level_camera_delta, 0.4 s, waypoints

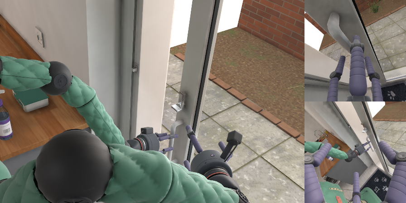R 159 625 662, -11 24 97, 99 -3 11, 102. L 135 957 1031, 76 29 58, 60 0 -80, 56. Camera 2041, 4 60 80, 100 -7 0

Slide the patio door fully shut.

R500500500500500500500 L519501515500500501497
